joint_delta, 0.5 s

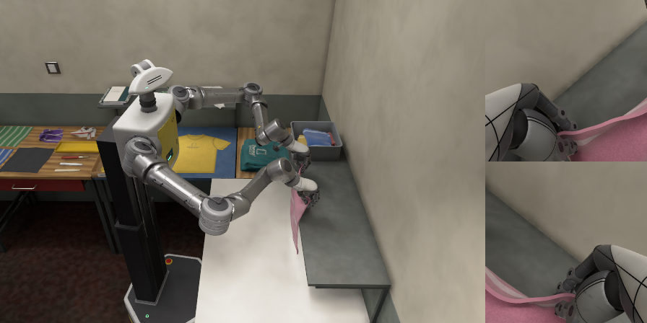R joints 72 48 -76 105 41 -62 72, 734 -97 417, 10 3 -99, 97 21 11, 0, tips 18 46 133, 28 57 136, 6 59 136, -11 51 132. L joints 70 50 -75 113 36 -77 86, 699 122 418, 11 0 -99, -99 -2 -11, 0, tips 18 -47 133, 31 -56 136, 7 -56 136, -11 -51 131. Torso joints 942. Base. Camera 649 -1256 1485, -13 79 -61, 99 16 0

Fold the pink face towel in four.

R532457493396559529446500t503528486i493483491m499490495 L518480509410545542441500t503471485i489518491m498511494r500500500 T501 B500500500
